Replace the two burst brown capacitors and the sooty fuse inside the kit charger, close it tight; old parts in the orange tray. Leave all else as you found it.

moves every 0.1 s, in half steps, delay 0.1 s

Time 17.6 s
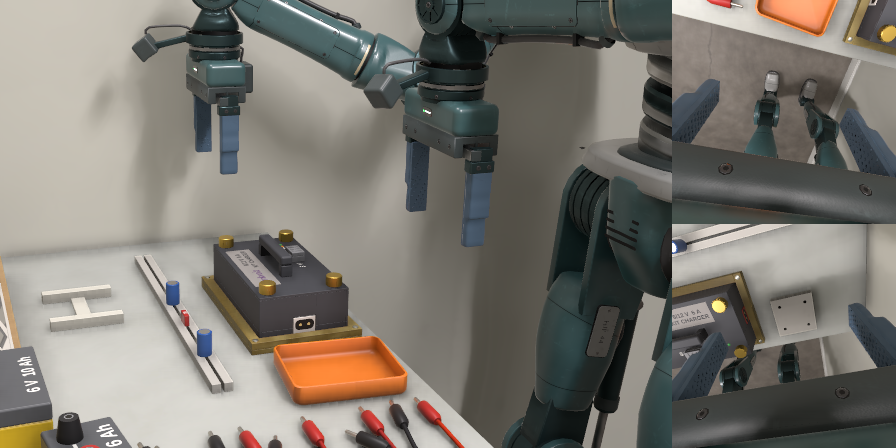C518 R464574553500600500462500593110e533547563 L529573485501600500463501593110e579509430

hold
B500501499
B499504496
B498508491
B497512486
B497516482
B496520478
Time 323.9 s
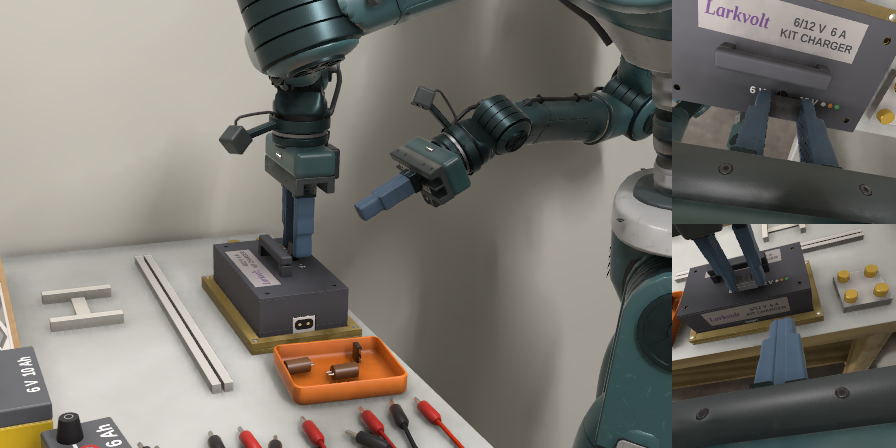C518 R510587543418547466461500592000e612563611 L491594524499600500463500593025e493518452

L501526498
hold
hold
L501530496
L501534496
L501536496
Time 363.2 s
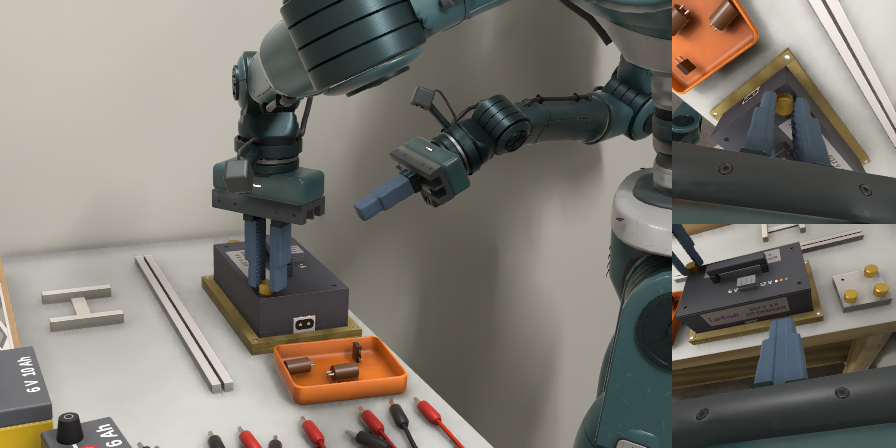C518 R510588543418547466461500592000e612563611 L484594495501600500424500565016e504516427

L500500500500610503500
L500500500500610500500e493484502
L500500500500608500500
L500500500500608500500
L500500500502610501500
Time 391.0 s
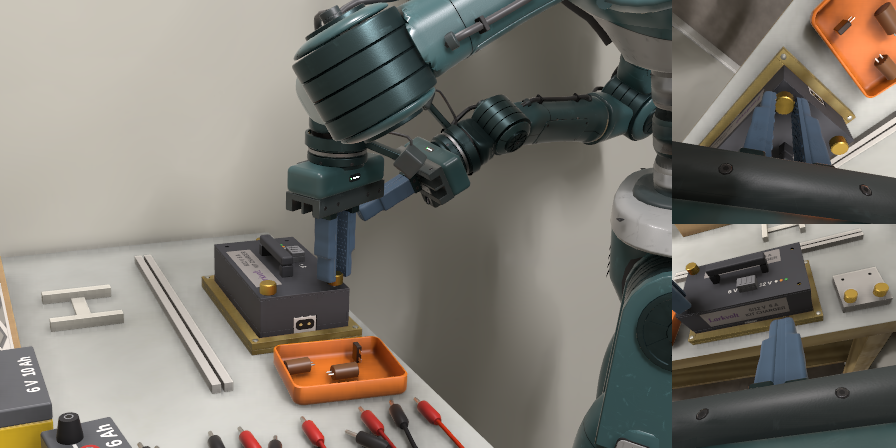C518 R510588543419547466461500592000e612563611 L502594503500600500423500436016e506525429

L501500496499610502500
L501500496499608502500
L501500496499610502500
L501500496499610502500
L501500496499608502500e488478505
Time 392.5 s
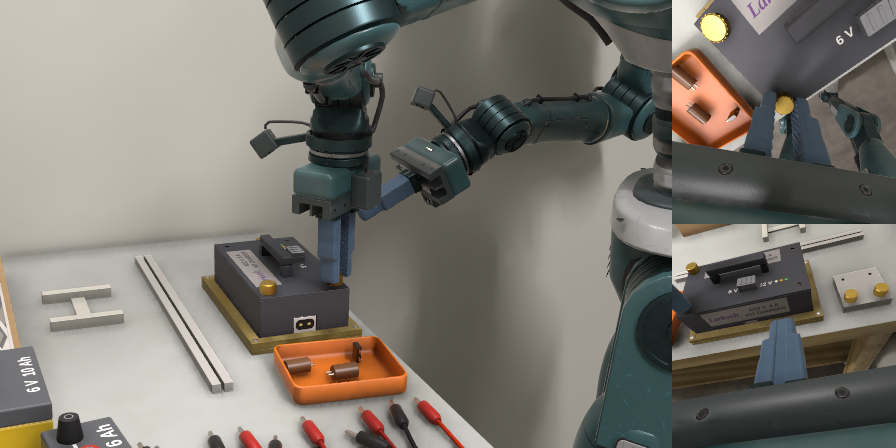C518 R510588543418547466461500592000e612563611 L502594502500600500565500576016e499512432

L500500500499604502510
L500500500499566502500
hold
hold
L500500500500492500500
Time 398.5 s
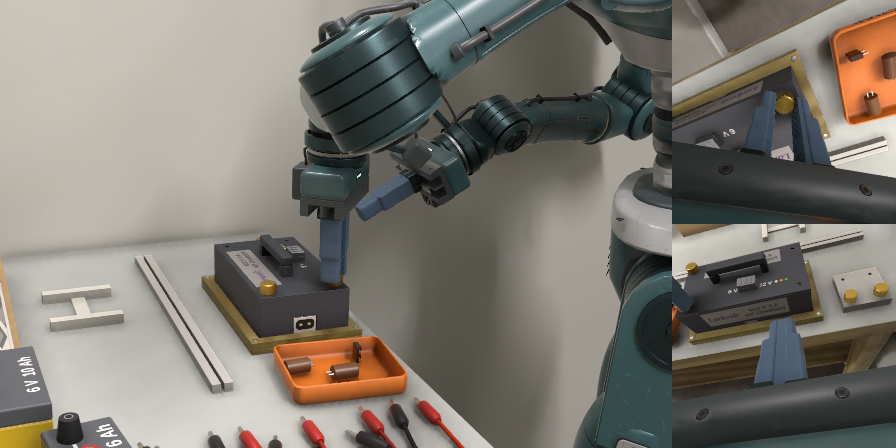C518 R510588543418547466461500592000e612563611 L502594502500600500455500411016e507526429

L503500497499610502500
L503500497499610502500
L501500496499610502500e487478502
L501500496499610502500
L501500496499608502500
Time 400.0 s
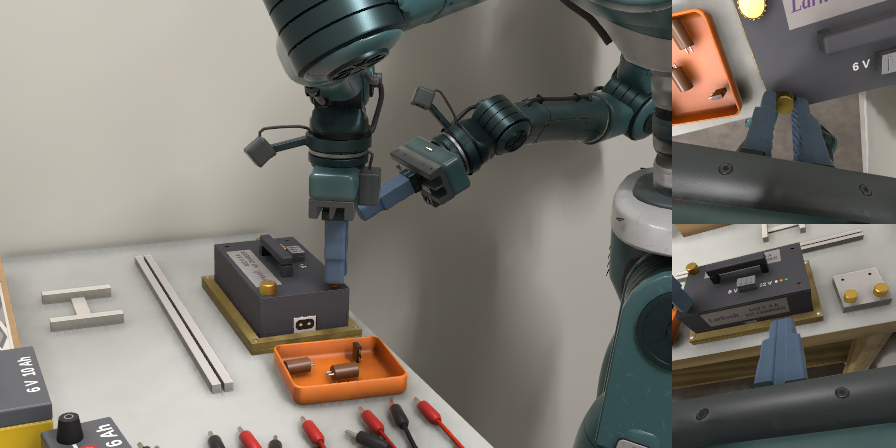C518 R510587543418547466461500592000e612563611 L502594502501600500532500595016e500514432

L498500499499610502500
L498500499499610502500
L500500500499602502510e489480507
L500498500500564503500
L500498500502526501500
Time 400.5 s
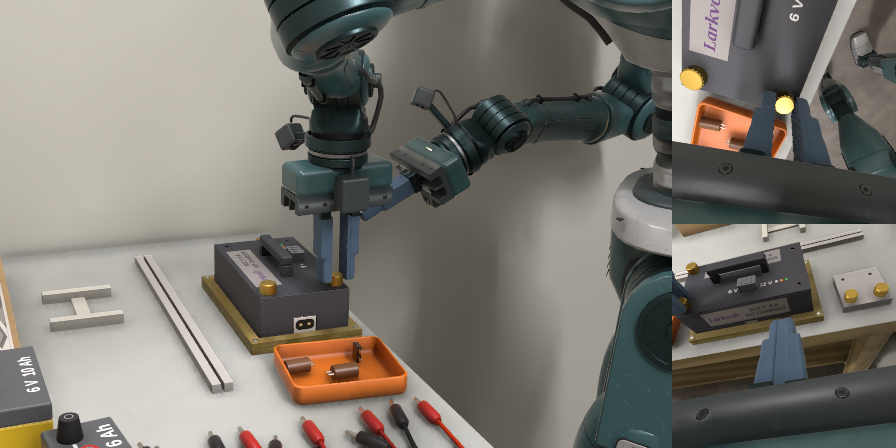C518 R510588543418547466461500592000e612563611 L502594502501600500595500530024e498510433

L500500500500504500500
L500500500500492500500
L500500500500456500500
L500500500498416499500
L500500500498394499500
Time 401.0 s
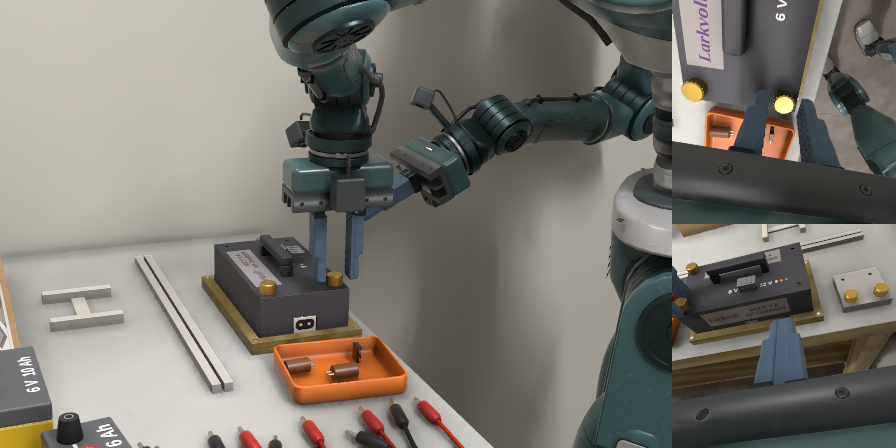C518 R510587543418547466461500592000e612563611 L502594502500600500589500545026e499511432

L500500500500390500500
L500500500500390500500
L500500500500390500500e505510497
L500500500500390500500
L500500500501390498500
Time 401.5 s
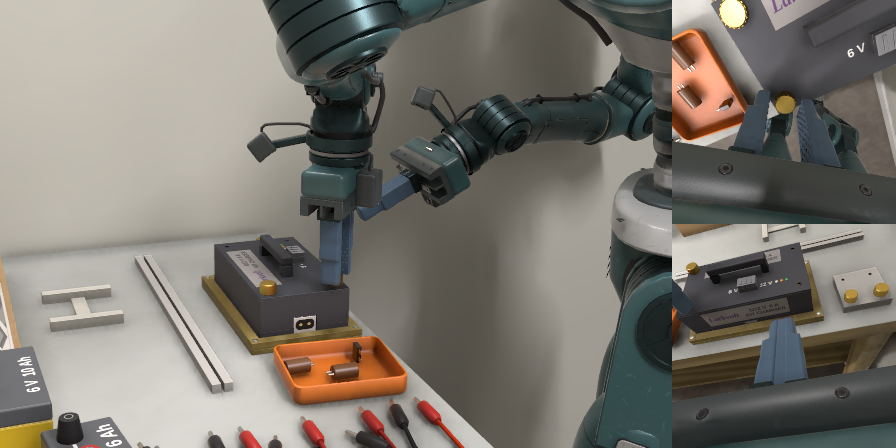C518 R510587543418547466461500592000e612563611 L502594502500600500511500599026e500515431

L500500500501392498500
L498500499500390500500
L500500500500390500500
L500500500498390499500
L500500500501390498500e507512498
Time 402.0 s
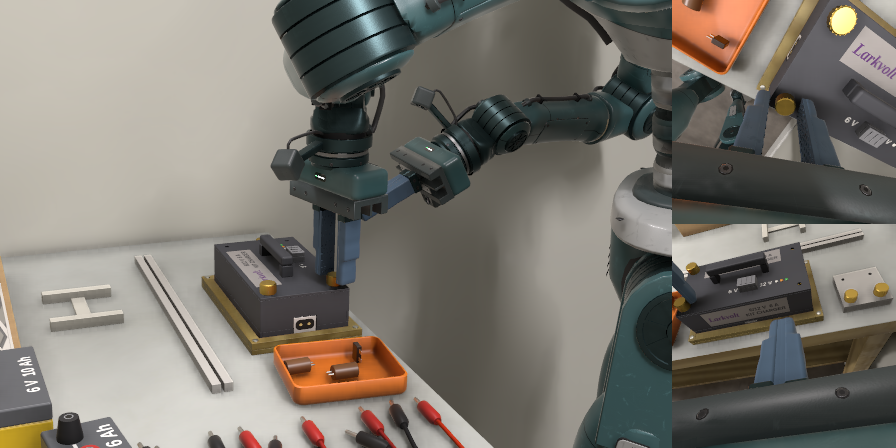C518 R510588543419547466461500592000e612563611 L502594502500600500423500564026e503520430

L500502500501390498500
L500500500500390500500
L500500500498390499500
L500500500500390500500
L500500500500392500500e507512498
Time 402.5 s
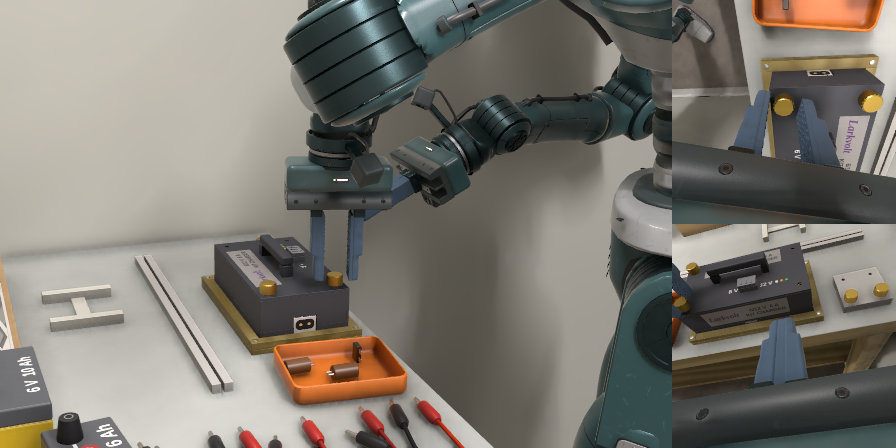C518 R510587543418547466461500592000e612563611 L502594502500600500405500469026e505524429

L500500500500390500500
L500500500501390498500
L500500500501392498500
L500500500498390499500
L500500500498390499500
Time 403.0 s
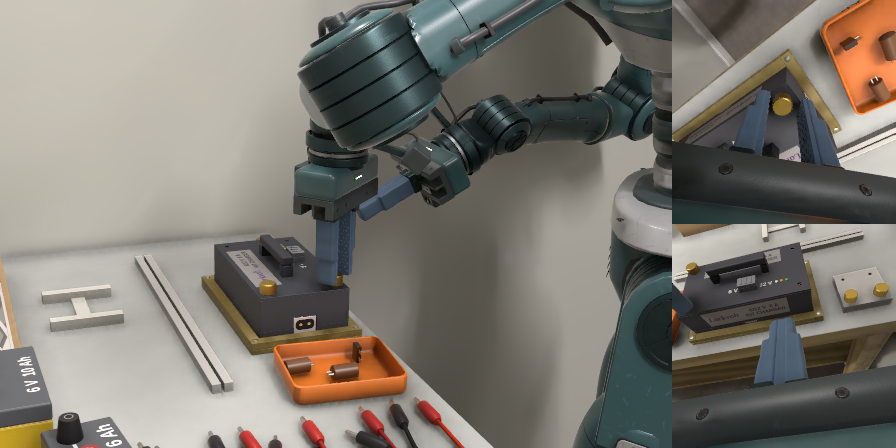C518 R510587543418547466461500592000e612563611 L502594502500600500473500404026e508528428

L500500500500390500500e508514499
L500500500500390500500
L500500500501392498500
L502500501501392498500
L500500500500390500500
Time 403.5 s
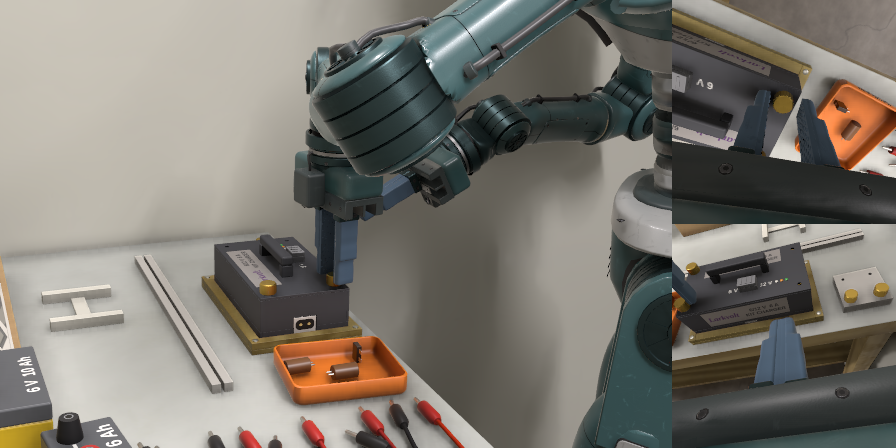C518 R510587543419547466461500592000e611563611 L502594502500600500567500426026e511533428

L499500502500390500500
L500500500498398499500e510514501
L500500500498436499500
L500500500500474500500
hold
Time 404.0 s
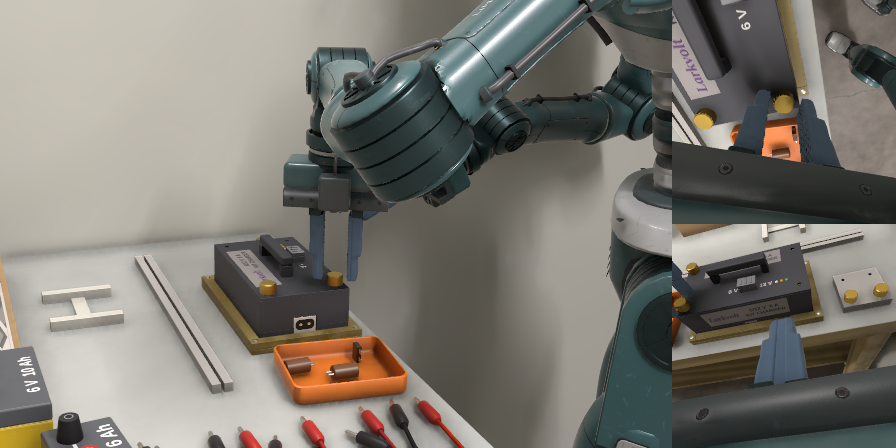C518 R510587543418547466461500592000e612563611 L502594502500600499600500495026e514536428

L500500500500500500484
hold
hold
L500500500
hold
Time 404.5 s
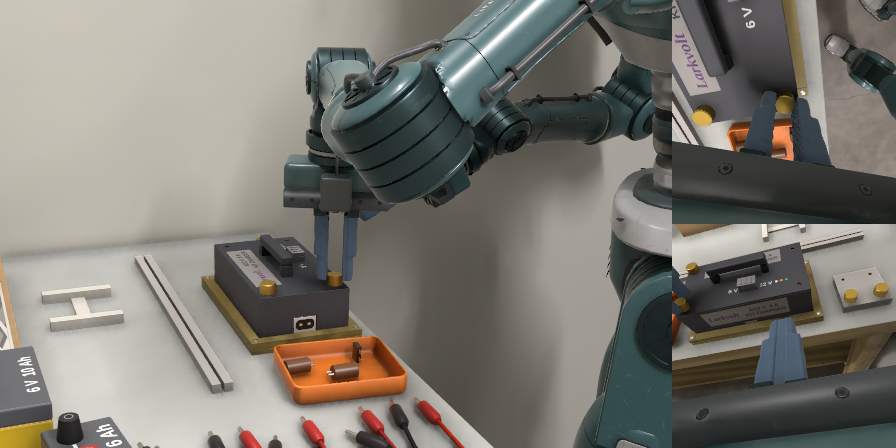C518 R510587543418547466461500592000e612563611 L502594502500600499600500495016e514536428

L500500500500500500494
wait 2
L500500500500546500500
L500500500500590500500
L500500500500608500500
L500500500502608501500
L500500500502610501500
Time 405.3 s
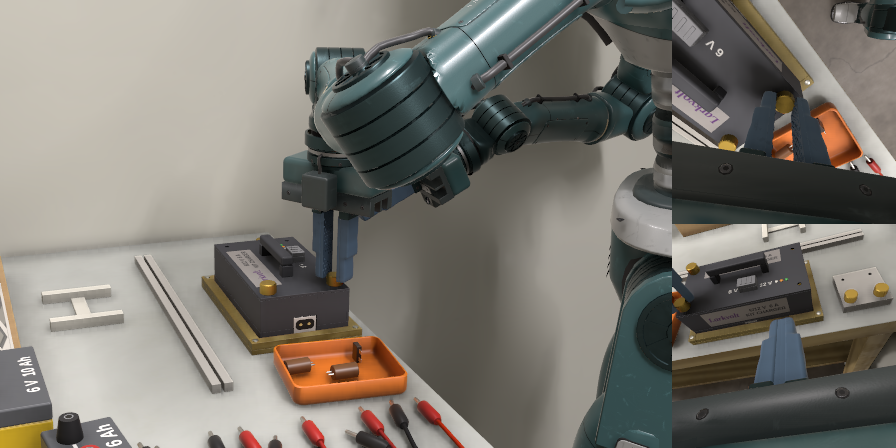C518 R510588543418547466461500592000e612563611 L502594502501600500573499431016e511533428

L501500498500610503500
L503500500500610503500
L501500498500608500500e486478501
L501500498500608500500
L503500497500610500500
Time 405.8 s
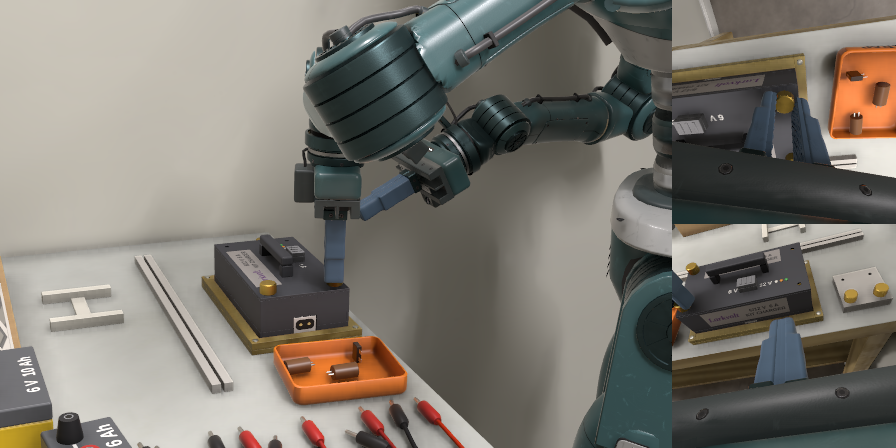C518 R510587543418547466461500592000e612563611 L502594502500600500482500402016e508528429

L503500497500610500500
L503500497500612500500
L503500497499610502500
L503500497499610502500
L501500496499610502500e487478502
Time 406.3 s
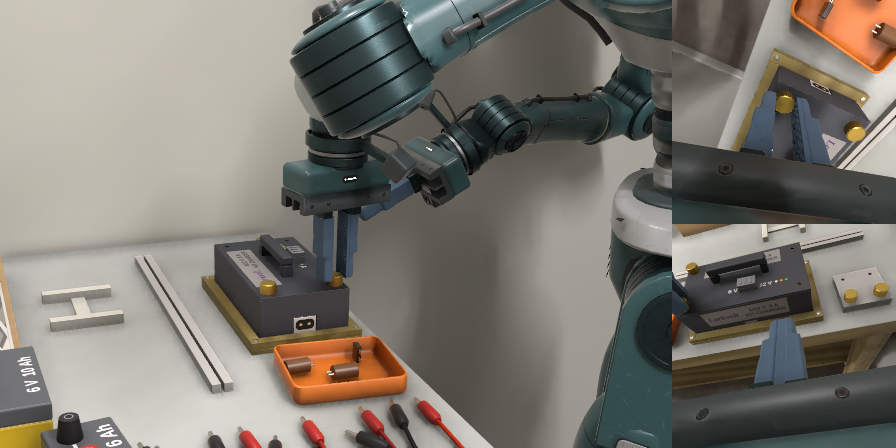C518 R510588543419547466461500592000e612563611 L502594503500600500408500462016e505524429

L501500496499610502500
L501500496499610502500
L501500496499610502500
L501500496499610502500
L501500496499610502500
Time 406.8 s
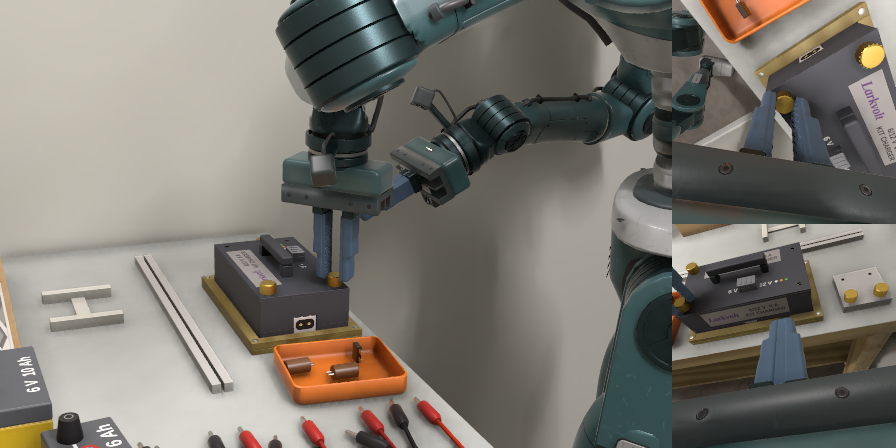C518 R510588543418547466461500592000e612563611 L502594503501600500418501557016e503520430

L500500494500610503500
L498500496500610503500e490480505
L498500496500608503500
L500500497499608502500
L500500497499610502500
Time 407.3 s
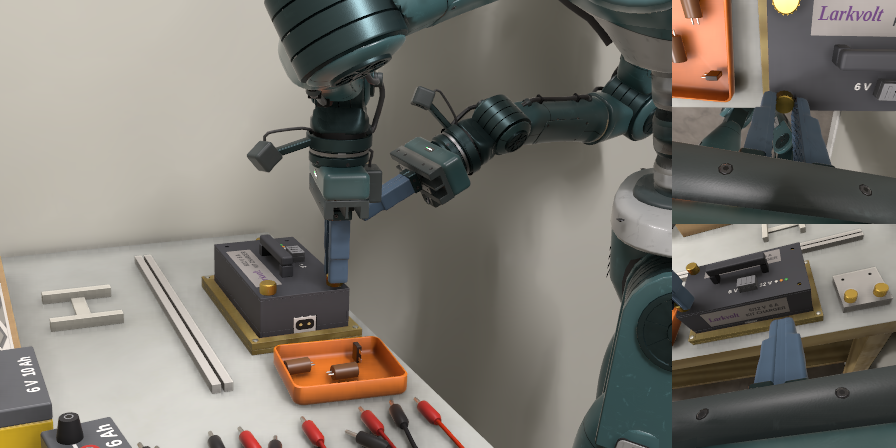C518 R510587543418547466461500592000e612563611 L502594502500600500503500600016e500515431

L500500497499610502500
L500500497499608502500
L498500499499608502500
L498500499499612502500e491482508
L500500500499602502500
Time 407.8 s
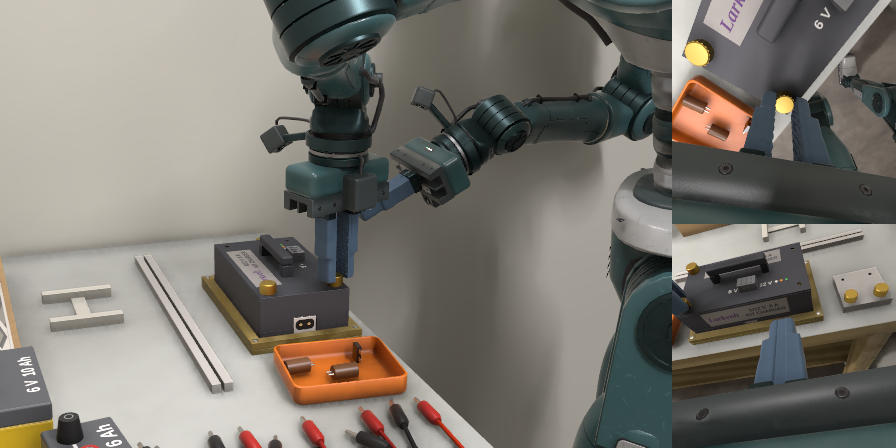C518 R510587543418547466461500592000e612563611 L502594502501600500585500552016e498511432

L500500500499566502500
L500500500500526500500
hold
hold
L500500500502498501510
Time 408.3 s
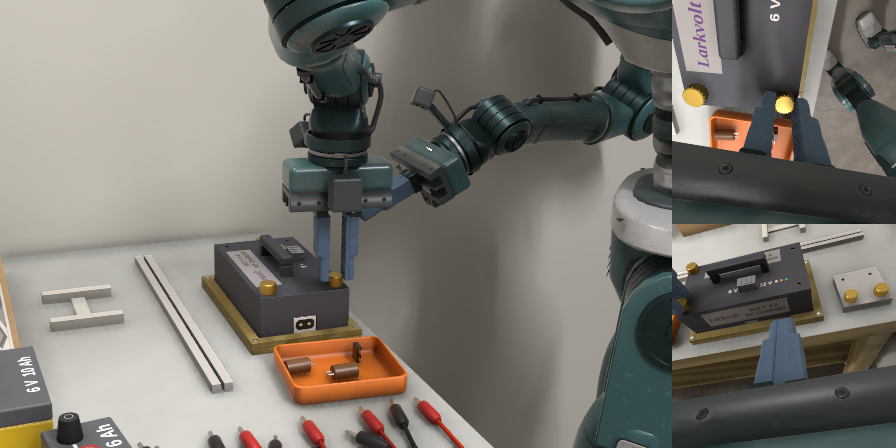C518 R510588543418547466461500592000e612563611 L502594502501600500597499524016e498510433

hold
L500500500500500500500
hold
L500500500500492500500
L500500500500456500500
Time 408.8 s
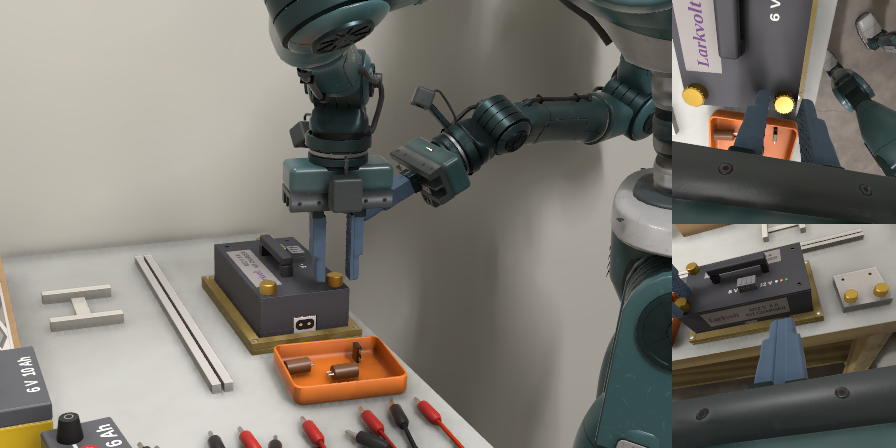C518 R510587543418547466461500592000e612563611 L502594502500600500596500527026e498510433

L500500500500416500500
L500500500500394500500e505512497
L500500500498390499500
L500500500500388500500
L500500500501388498500
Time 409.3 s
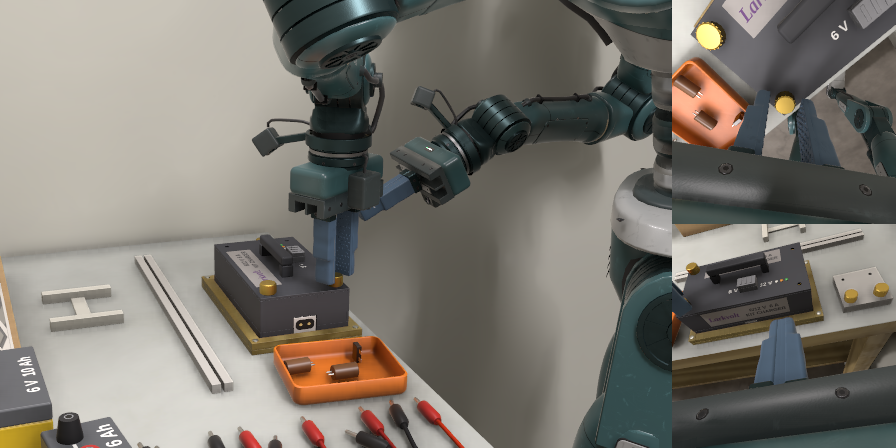C518 R510587543418547466461500592000e612563611 L502594502500600500540500592026e500514432

L500500500501388498500
L500500500500390500500
L500500500498390499500e505510497
L500500500500390500500
L500500500500390500500
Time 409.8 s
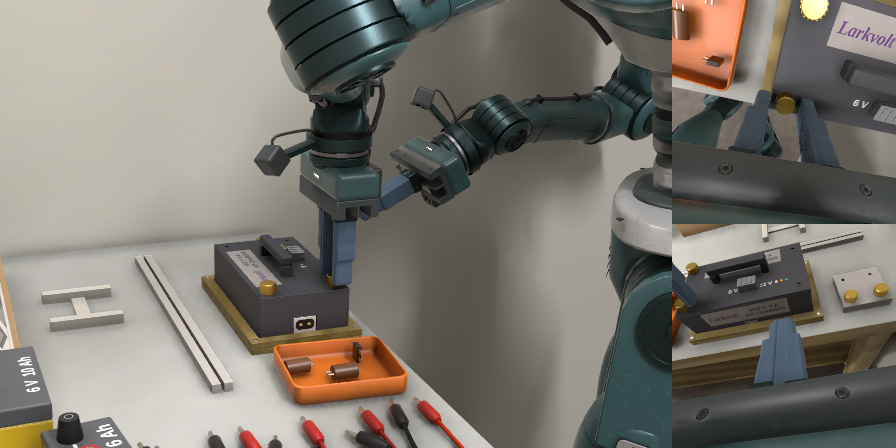C518 R510587543418547466461500592000e612563611 L502594502500600500444500583026e502518430

L501500498501390498500
L500500500501390498500
L500500500500390500500
L499500502498388499500e504512498
L499500502500390500500
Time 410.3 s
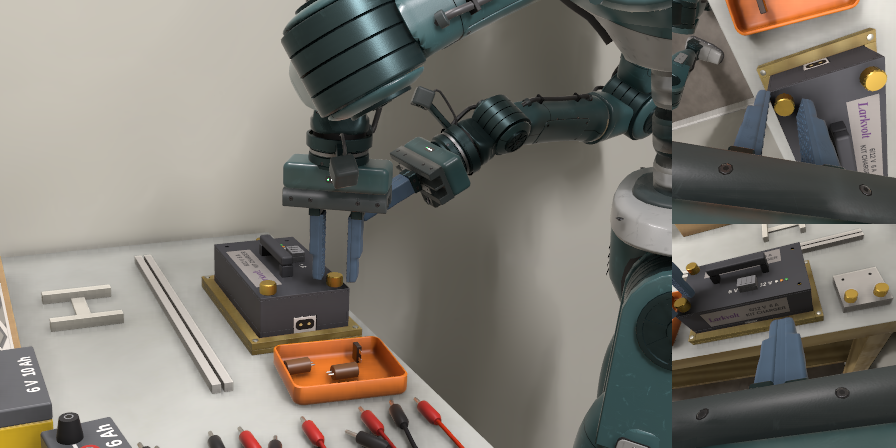C518 R510588543418547466461500592000e612563611 L502594502500600500400500497026e504522429

L500500500500390500500
L501500498501390498500
L500500500501390498500
L500500500498390499500
L499500502498390499500e507514501
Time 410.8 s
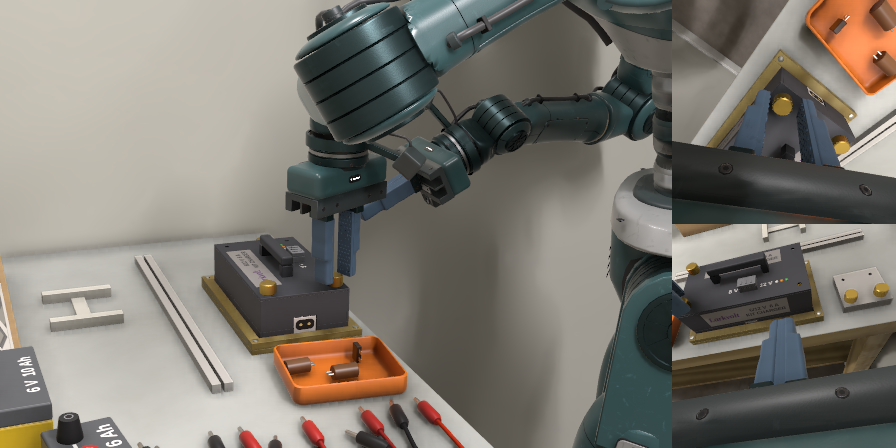C518 R510587543418547466461500592000e612563611 L502594502500600500448500414026e507527428

L499500502500388500500
L500500500500390500500
L500500500500398500500
L500500500500434500500
L500500500500474500500
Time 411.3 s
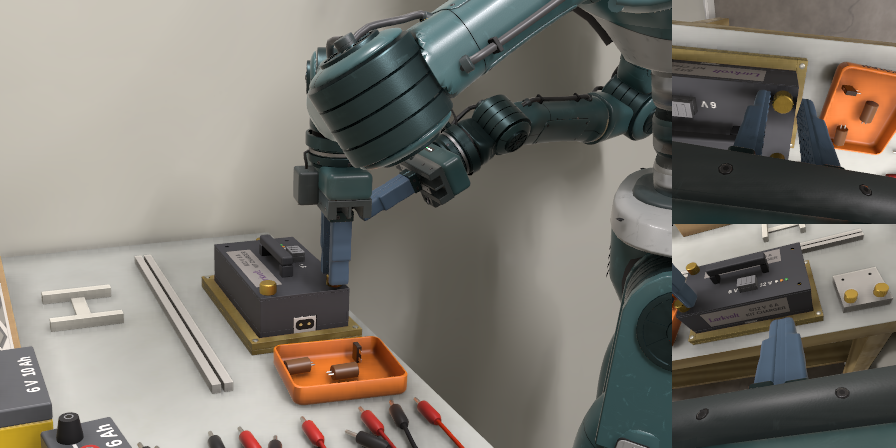C518 R510588543418547466461500592000e612563611 L502594502500600500533500406026e510531428

hold
L500500500500500500484
hold
hold
hold
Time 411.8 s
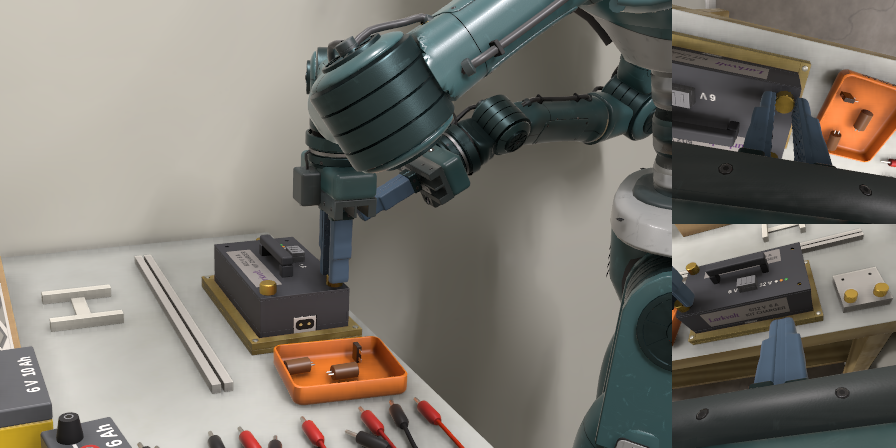C518 R510588543418547466461500592000e612563611 L502594502500600500535500406016e510531428

hold
L501500498500502500494
hold
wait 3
L501500498500544500500
L501500498500590500500
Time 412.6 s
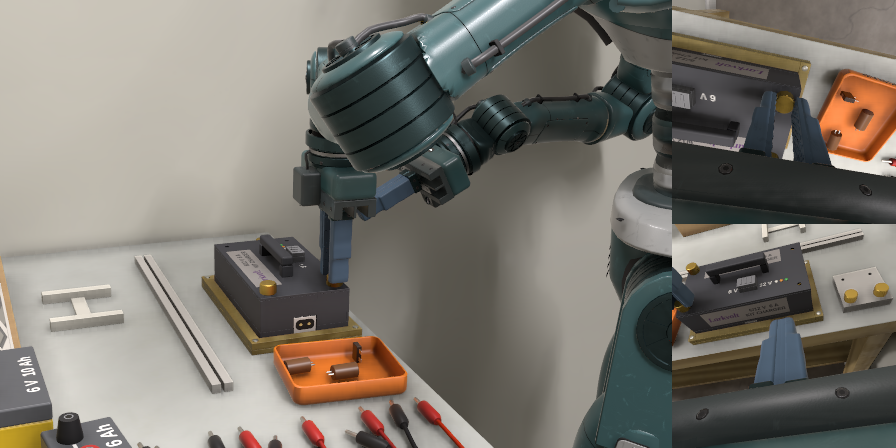C518 R510588543418547466461500592000e612563611 L502594502500600500524500403016e509530428

L501500498500610500500e485476503
L501500498499612502500
L503500497499612502500
L503500497499614502500
L503500497499612502500
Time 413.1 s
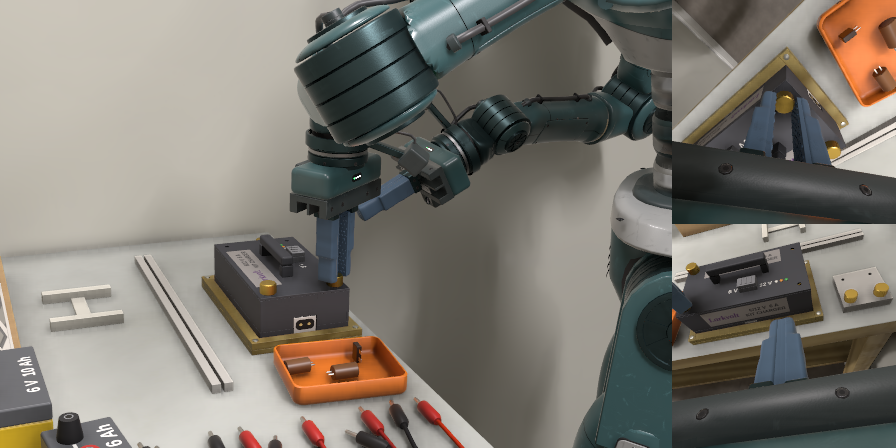C518 R510588543418547466461500592000e612563611 L502594502500600500431500428016e506525429

L503500497499612502500
L501500496497610500500
L501500496497610500500
L501500496499612502500e488480505
L501500496499612502500
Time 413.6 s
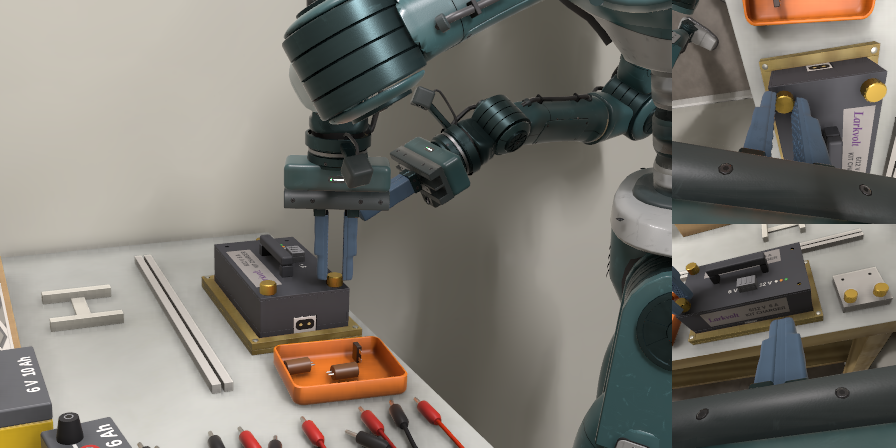C518 R510588543418547466461500592000e612563611 L502594503501600500402501521016e504521429

L501500496499612502500
L500500497499612502500
L500500497500612503500
L500500497500612503500
L500500497500612503500e490478505
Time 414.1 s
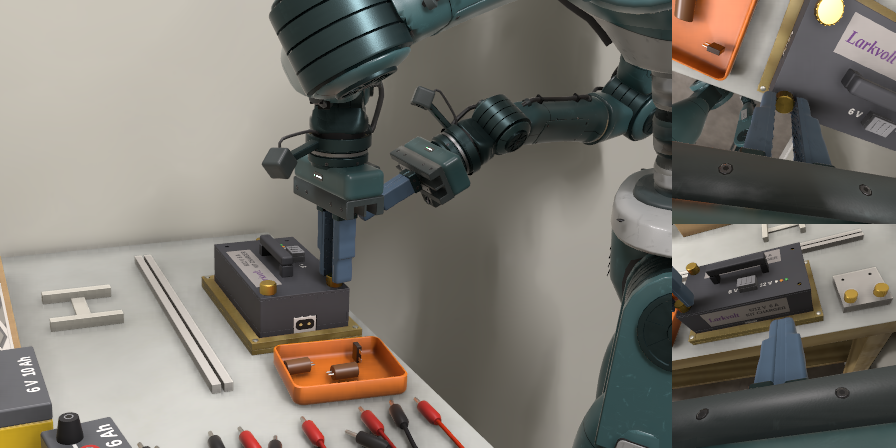C518 R510587543418547466461500592000e612563611 L502594502500600500466500594016e501517431

L500500497499612502500
L500500497500612500500
L500500497500612500500
L500500497499612502500
L500500497499606502500
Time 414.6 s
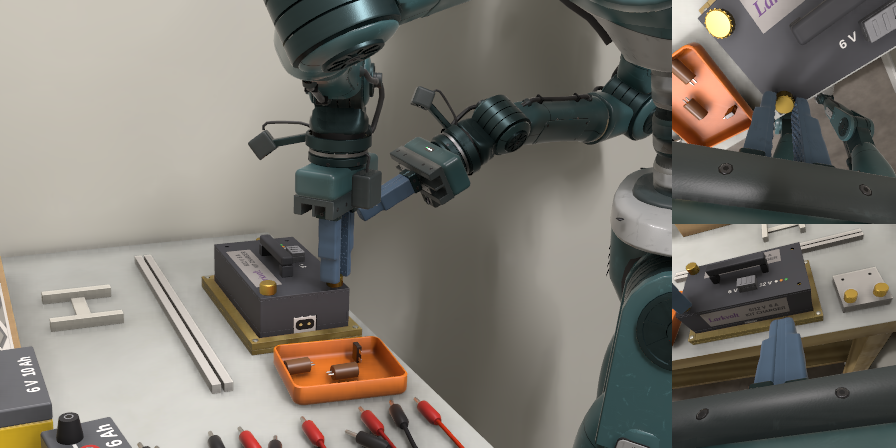C518 R510588543418547466461500592000e612563611 L502594502500600500561500579016e499513432

L500500500500478500500
hold
hold
hold
hold
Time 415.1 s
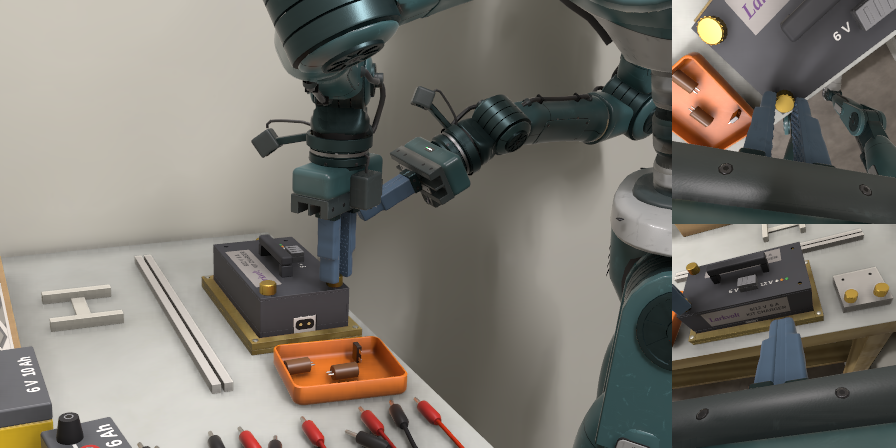C518 R510587543418547466461500592000e612563611 L502594502500600500554500584016e499514432

L498498499500518500490
L498498499500540500500
L502498501500552500500
L502498501500548500500
L502498501500532500500
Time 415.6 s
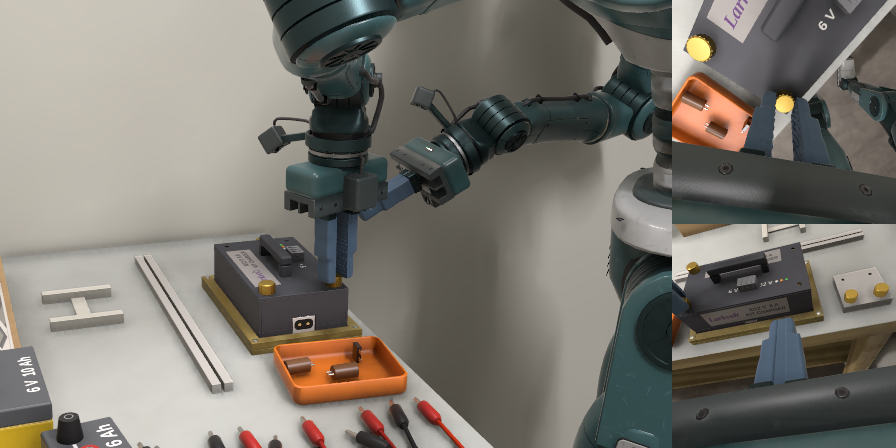C518 R510587543419547466461500592000e612563611 L502594502500600500576500565016e499512432

hold
hold
hold
L502498501500502500510
hold
hold
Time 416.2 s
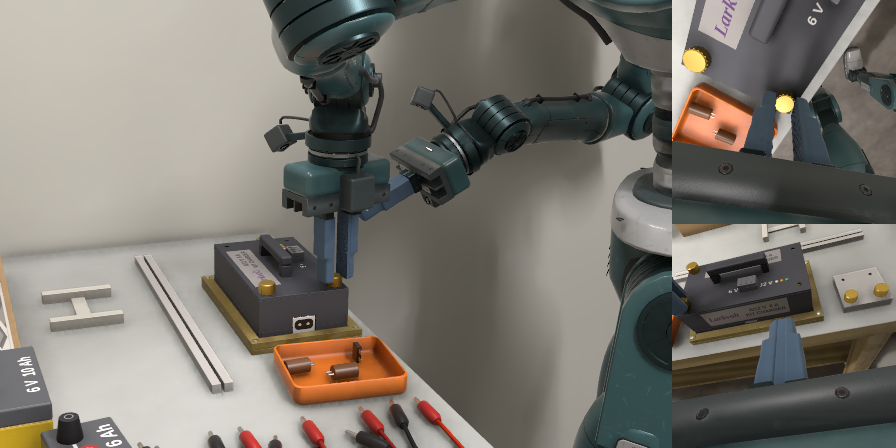C518 R510587543418547466461500592000e612563611 L502594502500600500580500560024e499512432

hold
hold
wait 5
L500488500
L500476500500492500500
L496470507500456500500
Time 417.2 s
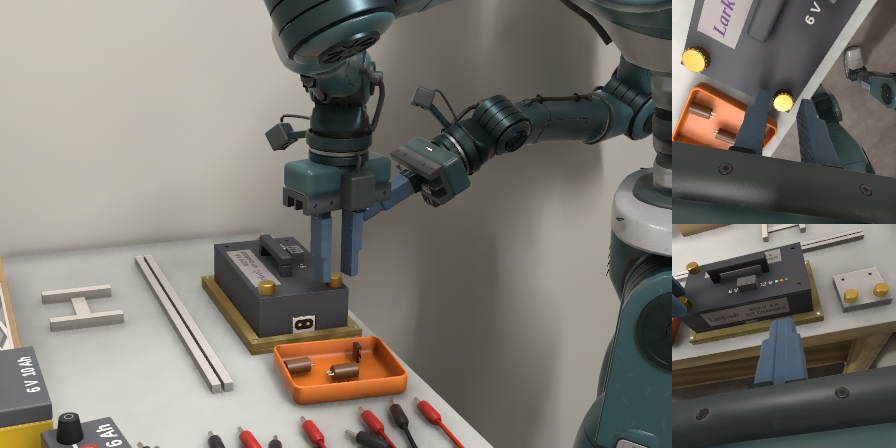C518 R510588543418547466461500592000e612563611 L502592502500600500580500560026e499511432

L493472515500414500500e496496505
L488480527501394498500e492504519
L482488540501388498500e487510531
L478496557500388497500e483522551
L472498573498388499500
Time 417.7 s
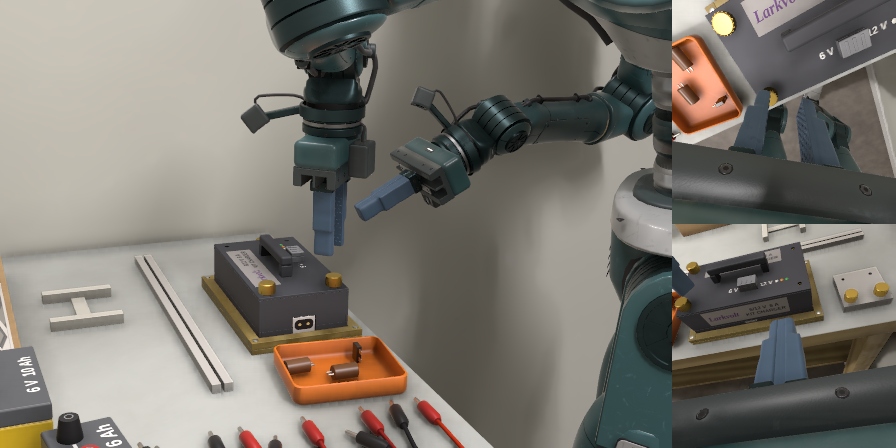C518 R510587543418547466461500592000e612563611 L499587509501600500511500599026e496513438

L468500581498390499500
L466500584500388500500
L466500584500388500500
L467500585500390500500
L467500585500390500500
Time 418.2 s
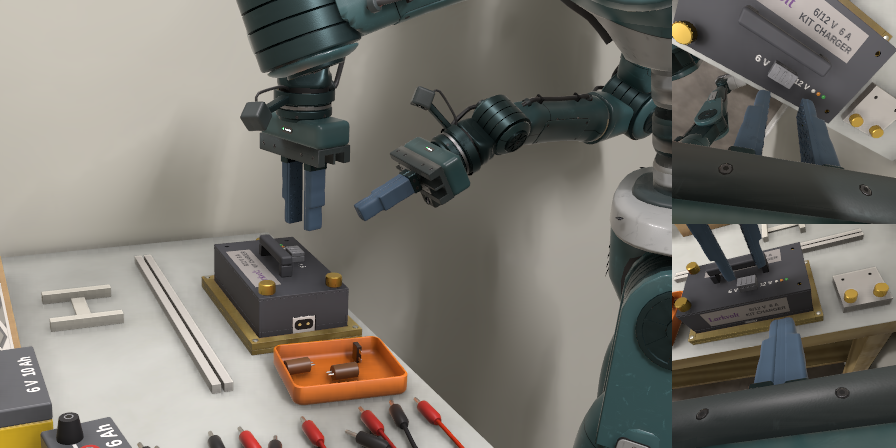C518 R510588543418547466461500592000e612563611 L490587530501600499422501562026e493521459

L466500584500388500500
L466500584502388501500
L466498584500388500500
L468498578500390500500
L470500572500390500500
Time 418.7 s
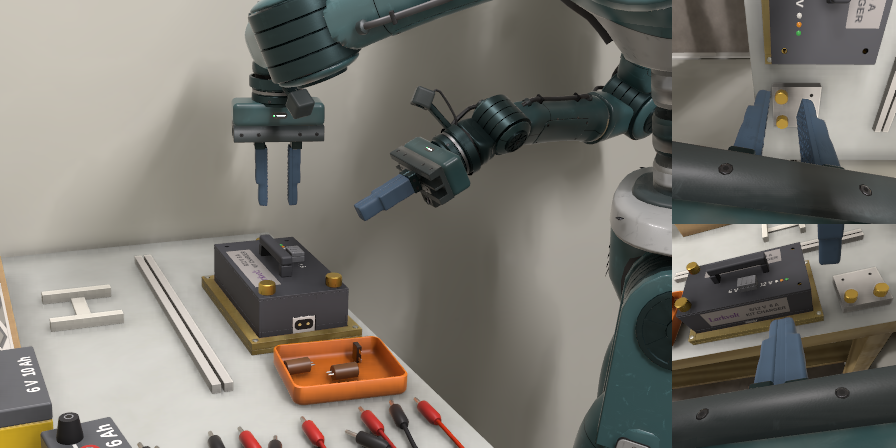C518 R510587543418547466461500592000e612563611 L482586553502600500406501466026e495525482

L475506557499390502500
L482514543499388502500
L488528527502390501500
L493538515502390501500
L496548507500388500500
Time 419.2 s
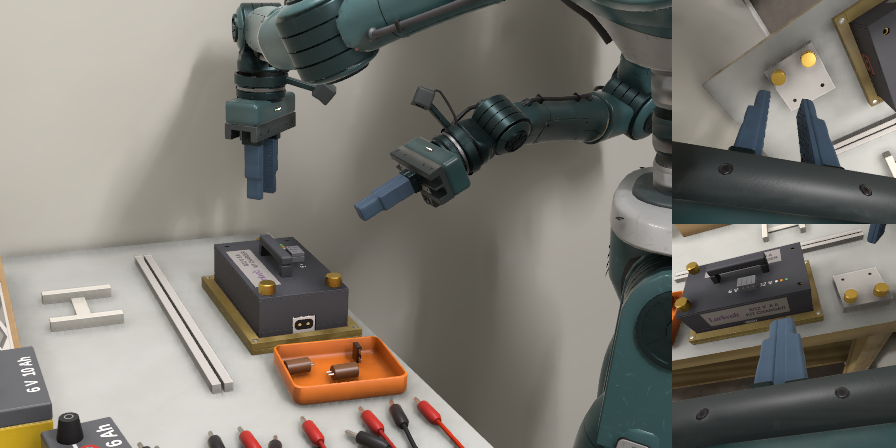C518 R510587543418547466461500592000e612563611 L477591565501600500479500402026e500528494

L500548503500396500500
L500542500500434500500
L500532500500476500500
L500518500
hold
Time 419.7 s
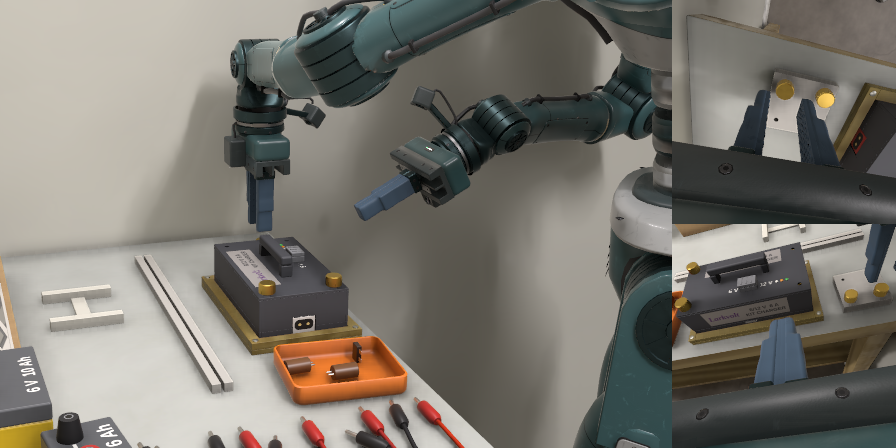C518 R510587543418547466461500592000e612563611 L477601565501600500538499408026e504532497

hold
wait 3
L500508500
L502518501
L504524501
L504522501
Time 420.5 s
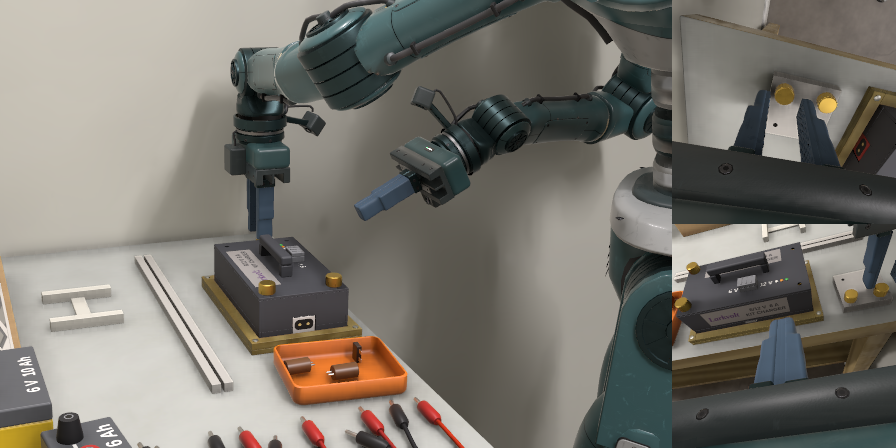C518 R510587543418547466461500592000e612563611 L477604565501600500538499407026e505533498

hold
L502504501
hold
L500500500500500500484
hold
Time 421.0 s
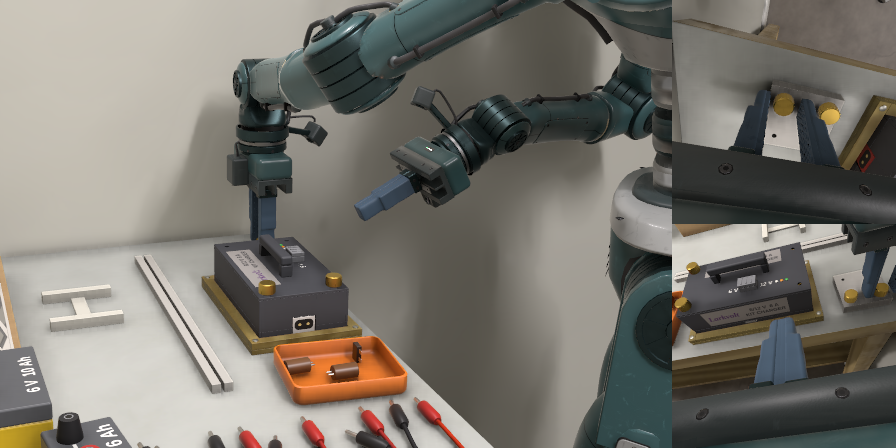C518 R510587543418547466461500592000e612563611 L477606565501600500538500407026e506534498

hold
hold
hold
hold
L500500500500500500494
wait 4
L500486500
L500470500500496500500
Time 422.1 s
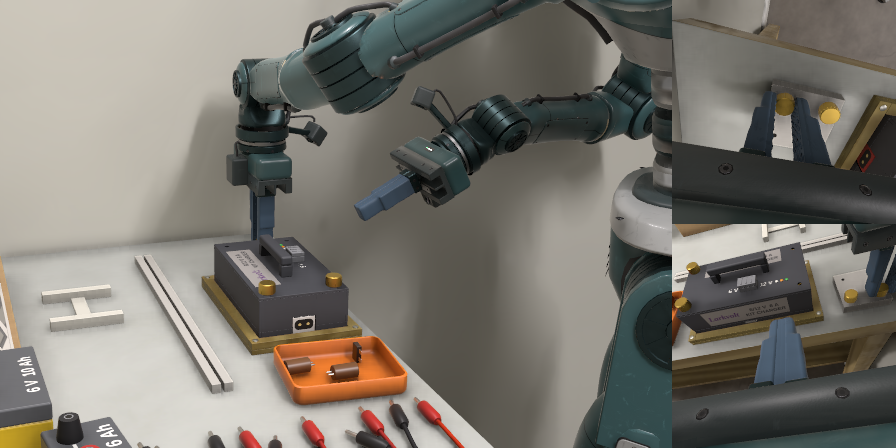C518 R510587543418547466461500592000e612563611 L477606565501600500538500407016e505534498

L498446499500482500500
L501430498500466500500
L501430496500458500500
L503442490500458500500
L508458478498458499500
